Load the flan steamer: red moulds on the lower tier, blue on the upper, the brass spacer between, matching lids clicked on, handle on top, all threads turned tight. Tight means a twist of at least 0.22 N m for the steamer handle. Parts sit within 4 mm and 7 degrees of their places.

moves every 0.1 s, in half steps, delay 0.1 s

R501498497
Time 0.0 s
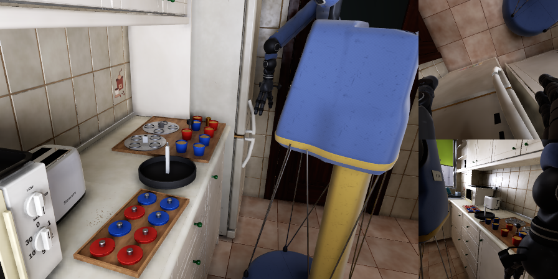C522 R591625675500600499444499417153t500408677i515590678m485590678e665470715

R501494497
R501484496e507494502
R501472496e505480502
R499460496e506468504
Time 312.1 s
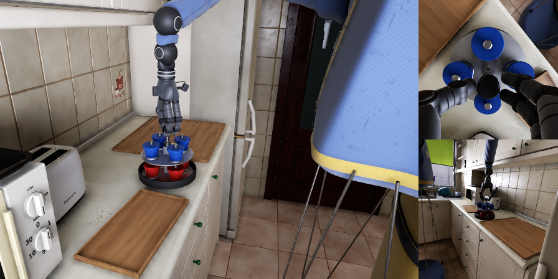C522 R467596498500600500566500425038t500469677i515529678m485529678e529455568

R501498496500400500500e495480487
R501498497501400502500
R501496496501398502500e495474485
R501496496500398500500
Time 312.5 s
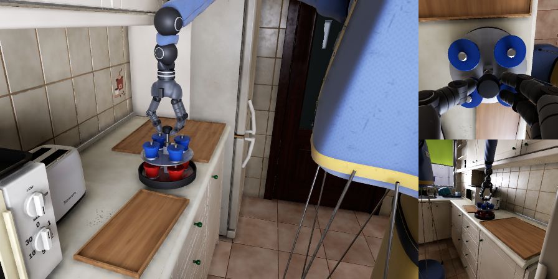C522 R467596497500600500599500488038t500469677i515529678m485529678e528450565

R501496496500396500500
R503498497500396500500e494476483
R503496497501396502500
R502496495501398502500
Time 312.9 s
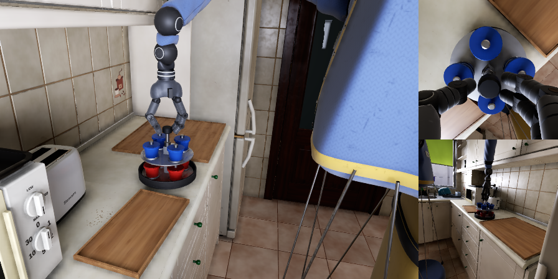C522 R467596497500600500575500566038t500469677i515529678m485529678e526444561

R503498497500396500500e493478479
R501496496500396500500
R501498497500398500500
R501496497500398500500e492474477
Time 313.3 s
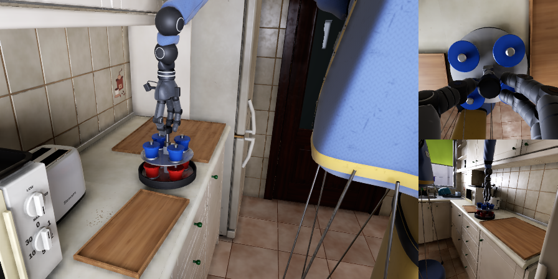C522 R467596497500600500510500600038t500469677i515529678m485529678e525439557

R501498497500396500500
R503496497501402502500
R503498497501420502500e504512511
R502496499500442500500e509536531
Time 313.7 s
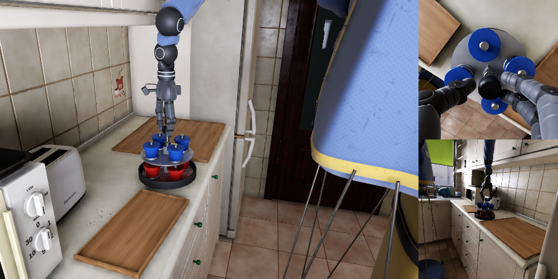C522 R467596497500600500450500587038t500469677i515529678m485529678e524435554

R502500499499470498500
R501498497500490500500
hold
hold
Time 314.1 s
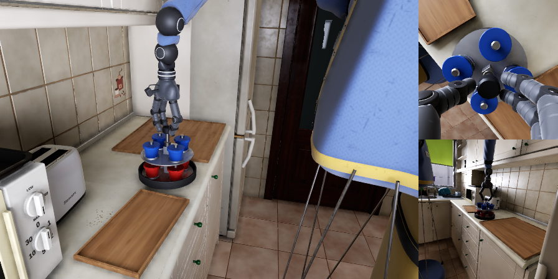C522 R468596497500600500434501575038t500469677i515529678m485529678e525438556

R501496496
Rt500502500i500499500m500498500
Rt500505500i500496500m500495500e501518510
Re504524518
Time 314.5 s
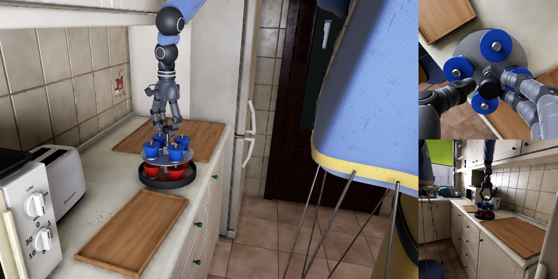C522 R467596497500600500434500575035t500471677i515528678m485528678e525439557

R501498497500502500500t500505500i500496500m500495500e505526520
Rt500502500i500496500m500500499e505526520
R501498497500516500500t500500499i500496500m500501500
R501498497500538500500i500495500e506536523
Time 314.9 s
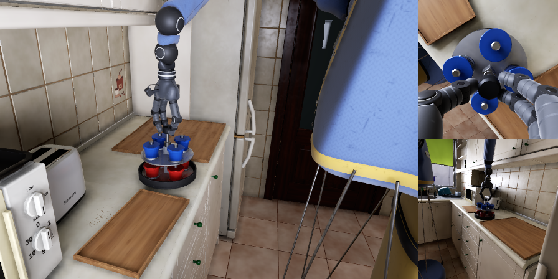C522 R468596497500600500437501578029t500473677i515524678m485526678e526443560

R501498497500562500500t500507498i500497499m500495499e511558537
R504498499502578499500t500513496i500492497m500490497
R504500499502590499500t500519494i500488496m500485496
R501498497500598500500t500521492i500485494m500484495
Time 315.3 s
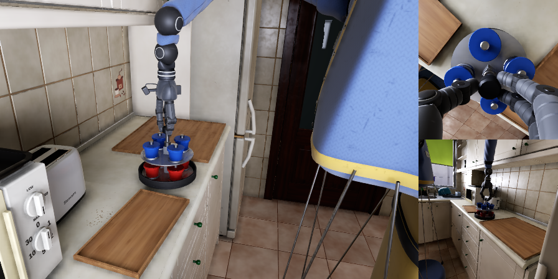C522 R467596497500600500485500599025t500476676i515522678m485524677e528452566

R501498497500602500500t500521492i500484494
R503498497500602500500e505530513
R504498499502602499500
R503498497500600500500
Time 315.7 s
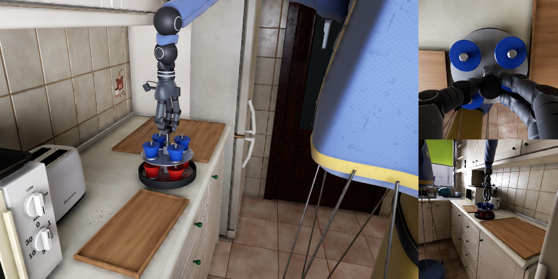C522 R467596497500600500556500583024t500476676i515522678m485523678e529458569

R503498497500602500500e505528513
R505498496500602500500
R505498496499602498500
R505498496499600498500e503526509
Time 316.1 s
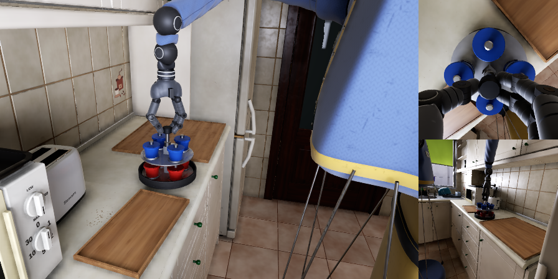C522 R467596498500600499597500524024t500476676i515522677m485523678e530463572

R505498496501596497500
R504498494502596499500e498506501
R504498494500598500500e501506502
R504498494500600500500
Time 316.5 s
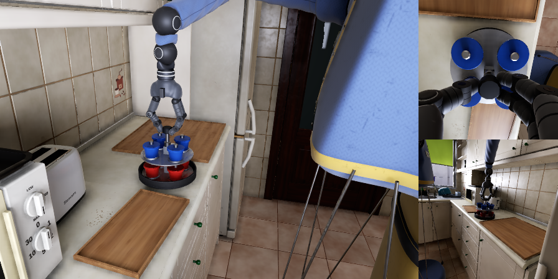C522 R467596498500600500593500464024t500476676i515522677m485523678e531465573

R504498494499602498500e506522511
R504498494499602498500
R504498492500602500500
R504498492500600500500e503528508
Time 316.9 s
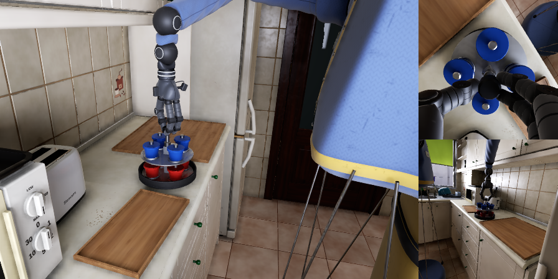C522 R467596498500600500545500411024t500476676i515522677m485523678e531470575

R502498493500600500500
R502498493499602498500e502524506
R502498493500602500500
R502498493500602500500e505520507
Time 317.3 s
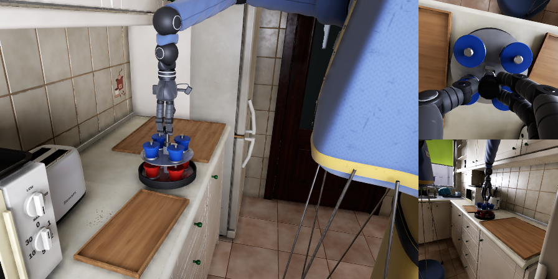C522 R467596498501600500474500403024t500476676i515522677m485523678e532474576

R500498494500592500500e504502505
R500498494500574500500e499480496
R500498494500548500500
R501498496500522500500e503492501
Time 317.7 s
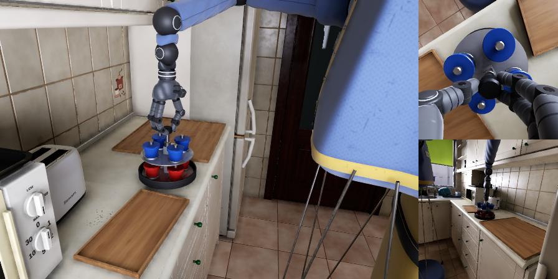C522 R468596498500600500422501437024t500476676i515522677m485523678e531472575

hold
hold
hold
R501498496500524500500
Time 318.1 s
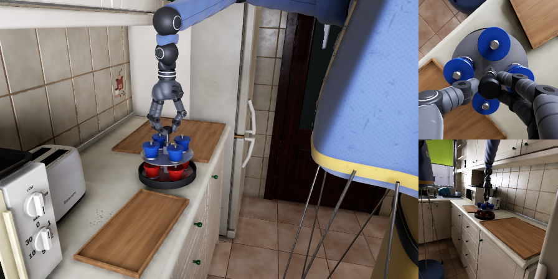C522 R468596498501600500421500439024t500476676i515522677m485523678e531472575

R501498496500550500500e504506505
R501498496500562500500e499484496
R501498496500558500500e498478494
R499498496500536500500
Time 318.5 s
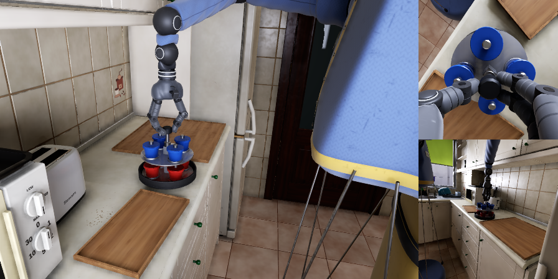C522 R468596498501600500405501468024t500476676i515522677m485523678e531469574

hold
hold
Rt500516494i500489496m500489496
R499498496501496502500t500506498i500496499m500496499
